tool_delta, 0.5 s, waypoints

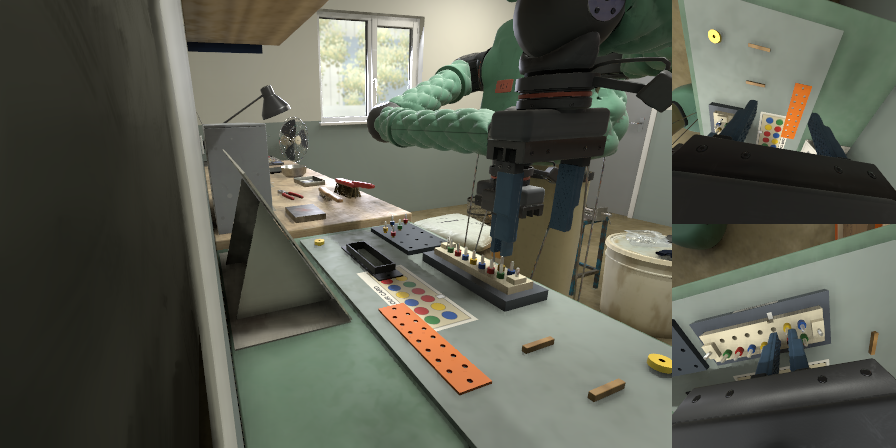R 304 245 608, 0 100 0, 35 0 -94, 13. L 216 121 365, 0 100 0, -94 0 -35, 72. Base. Camera 1193, -1 30 95, 100 3 0

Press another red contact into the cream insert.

R477387488500500500504 L499501500 B500500500
